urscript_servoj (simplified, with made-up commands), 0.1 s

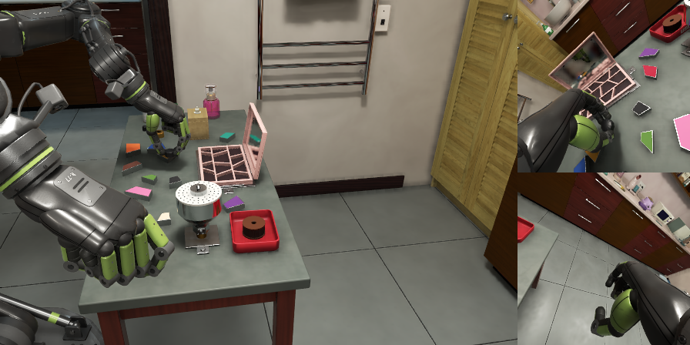R joints 90 67 -80 125 -118 82 -115, 458 -260 159, 1 0 -100, 99 -10 1, 24, tips 16 20 107, 16 74 108, 7 43 74, -10 40 66, -21 39 60. L joints 86 75 -99 137 43 -73 81, 394 272 55, -1 0 -100, -99 -16 1, 17, tips 15 -31 124, 24 -63 125, 6 -62 125, -10 -41 57, -22 -41 51. Torso joints 225. Base. Camera 614 -612 482, -2 88 -48, 100 2 1
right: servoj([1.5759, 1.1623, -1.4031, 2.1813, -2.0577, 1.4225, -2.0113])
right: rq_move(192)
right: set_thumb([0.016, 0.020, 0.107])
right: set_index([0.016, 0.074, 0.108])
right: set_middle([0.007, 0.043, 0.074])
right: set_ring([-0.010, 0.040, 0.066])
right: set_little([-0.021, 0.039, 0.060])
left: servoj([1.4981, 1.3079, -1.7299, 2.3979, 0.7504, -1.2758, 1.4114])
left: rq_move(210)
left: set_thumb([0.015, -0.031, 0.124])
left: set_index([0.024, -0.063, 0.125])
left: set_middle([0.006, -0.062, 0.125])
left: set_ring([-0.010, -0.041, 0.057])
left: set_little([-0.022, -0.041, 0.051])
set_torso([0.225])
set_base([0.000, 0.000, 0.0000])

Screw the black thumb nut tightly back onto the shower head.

right: set_thumb([0.016, 0.019, 0.106])
left: servoj([1.5897, 1.3038, -1.6420, 2.4143, 0.9118, -1.3647, 1.3579])
left: rq_move(249)
left: set_thumb([0.016, -0.044, 0.120])
left: set_index([0.023, -0.056, 0.123])
left: set_middle([0.006, -0.057, 0.123])
left: set_ring([-0.010, -0.042, 0.056])
left: set_little([-0.021, -0.041, 0.051])
set_base([0.000, 0.000, -0.0002])
